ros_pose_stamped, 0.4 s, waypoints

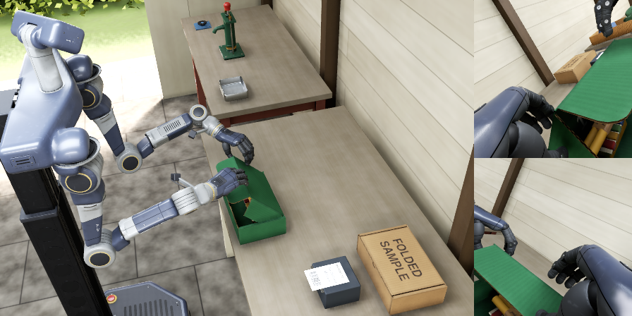R 488 -67 218, 37 45 -81, 76 35 54, 46, tips 15 16 124, 21 77 125, 4 77 125, -12 77 122, -27 79 109. L 553 116 152, 23 -42 -88, -70 55 -45, 34, tips 15 -23 124, 21 -74 126, 4 -72 125, -12 -69 122, -27 -72 110. Base. Camera 340 -1298 1314, 11 77 -62, 98 -20 -8
right_pose: {position: {x: 0.4879, y: -0.0673, z: 0.2184}, orientation: {x: 0.483, y: 0.820, z: 0.304, w: 0.047}}
right_gripper: {position: 0.0457}
right_thumb: {thumb_x: 0.0154, thumb_y: 0.0163, thumb_z: 0.1240}
right_index: {index_x: 0.0211, index_y: 0.0769, index_z: 0.1250}
right_middle: {middle_x: 0.0040, middle_y: 0.0772, middle_z: 0.1250}
right_ring: {ring_x: -0.0125, ring_y: 0.0774, ring_z: 0.1217}
right_little: {little_x: -0.0273, little_y: 0.0790, little_z: 0.1090}
left_pose: {position: {x: 0.5534, y: 0.1159, z: 0.1524}, orientation: {x: -0.404, y: 0.880, z: -0.249, w: 0.019}}
left_gripper: {position: 0.0344}
left_thumb: {thumb_x: 0.0148, thumb_y: -0.0232, thumb_z: 0.1241}
left_index: {index_x: 0.0209, index_y: -0.0736, index_z: 0.1256}
left_middle: {middle_x: 0.0043, middle_y: -0.0715, middle_z: 0.1253}
left_ring: {ring_x: -0.0123, ring_y: -0.0692, ring_z: 0.1216}
left_little: {little_x: -0.0272, little_y: -0.0717, little_z: 0.1095}
base: {forward: 0.0000, left: 0.0000, turn_left: 0.000}

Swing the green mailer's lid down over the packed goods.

right_pose: {position: {x: 0.4463, y: 0.0091, z: 0.2096}, orientation: {x: 0.537, y: 0.819, z: 0.187, w: 0.082}}
right_gripper: {position: 0.0453}
right_index: {index_x: 0.0211, index_y: 0.0770, index_z: 0.1250}
right_middle: {middle_x: 0.0041, middle_y: 0.0773, middle_z: 0.1249}
right_ring: {ring_x: -0.0124, ring_y: 0.0769, ring_z: 0.1217}
right_little: {little_x: -0.0273, little_y: 0.0792, little_z: 0.1090}
left_pose: {position: {x: 0.5500, y: 0.1166, z: 0.1599}, orientation: {x: -0.399, y: 0.908, z: -0.126, w: 0.025}}
left_gripper: {position: 0.0453}
left_thumb: {thumb_x: 0.0149, thumb_y: -0.0172, thumb_z: 0.1241}
left_index: {index_x: 0.0216, index_y: -0.0778, index_z: 0.1255}
left_middle: {middle_x: 0.0043, middle_y: -0.0769, middle_z: 0.1253}
left_ring: {ring_x: -0.0123, ring_y: -0.0770, ring_z: 0.1216}
left_little: {little_x: -0.0271, little_y: -0.0798, little_z: 0.1094}
